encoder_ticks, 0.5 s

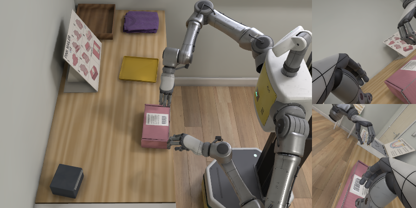R joints 71 67 -73 126 90 -41 -6, 550 -112 919, 3 7 -100, 21 97 7, 33, tips 15 27 135, 25 75 135, 6 76 136, -11 75 132. L joints 18 59 -52 138 -27 -52 79, 535 162 923, 63 -23 -74, -70 25 -67, 26, tips 15 -29 134, 24 -71 136, 7 -72 135, -11 -72 131. Torso joints 658. Base. Camera 686 1075 2292, -4 -65 -76, -100 3 3
2855,2814,1218,3479,3070,1580,1975,33,15,27,135,25,75,135,6,76,136,-11,75,132,2249,2719,1453,3619,1738,1453,2944,26,15,-29,134,24,-71,136,7,-72,135,-11,-72,131,658,0,0,2048

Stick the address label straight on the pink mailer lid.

2790,3008,1277,3535,3221,1679,1855,32,14,27,134,25,75,135,7,75,135,-11,75,132,2251,2718,1453,3616,1740,1453,2944,26,15,-29,134,25,-72,136,7,-71,135,-11,-72,131,658,0,0,2048
